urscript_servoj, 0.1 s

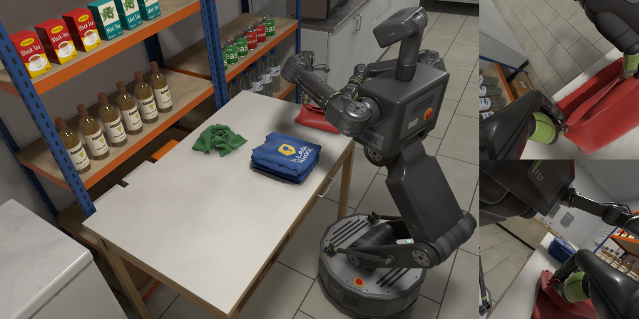R joints 60 57 -77 110 139 -57 -84, 323 -83 888, -17 50 -85, -28 80 53, 0, tips 10 41 123, 22 52 126, 4 57 126, -13 49 122, -28 49 110. L joints 103 0 -119 63 117 -67 -15, 508 -15 891, -17 50 -85, -29 80 53, 0, tips 17 -35 125, 21 -51 126, 3 -46 125, -13 -47 122, -27 -49 109. Torso joints 375. Base. Camera -631 1085 1872, 66 -40 -64, -58 -81 -10
servoj([1.0389, 0.9977, -1.3475, 1.9184, 2.4343, -0.9946, -1.4747]) # right
rq_move(255) # right
set_thumb([0.010, 0.041, 0.123]) # right
set_index([0.022, 0.052, 0.126]) # right
set_middle([0.004, 0.057, 0.126]) # right
set_ring([-0.013, 0.049, 0.122]) # right
set_little([-0.028, 0.049, 0.110]) # right
servoj([1.8041, -0.0067, -2.0711, 1.1028, 2.0421, -1.1668, -0.2601]) # left
rq_move(255) # left
set_thumb([0.017, -0.035, 0.125]) # left
set_index([0.021, -0.051, 0.126]) # left
set_middle([0.003, -0.046, 0.125]) # left
set_ring([-0.013, -0.047, 0.122]) # left
set_little([-0.027, -0.049, 0.109]) # left
set_torso([0.375])
set_base([0.000, 0.000, 0.0000])

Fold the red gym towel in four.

servoj([0.9931, 1.0017, -1.3352, 1.8652, 2.4699, -1.0333, -1.5467]) # right
set_thumb([0.020, 0.073, 0.106]) # right
set_index([0.018, 0.029, 0.115]) # right
set_middle([0.005, 0.044, 0.120]) # right
set_ring([-0.012, 0.047, 0.121]) # right
set_little([-0.028, 0.050, 0.110]) # right
servoj([1.7447, -0.0622, -2.0466, 1.0001, 2.0057, -1.2131, -0.2777]) # left
rq_move(254) # left
set_thumb([0.020, -0.072, 0.107]) # left
set_index([0.019, -0.028, 0.115]) # left
set_middle([0.005, -0.038, 0.120]) # left
set_little([-0.028, -0.049, 0.109]) # left
set_torso([0.373])
set_base([0.000, 0.000, -0.0002])
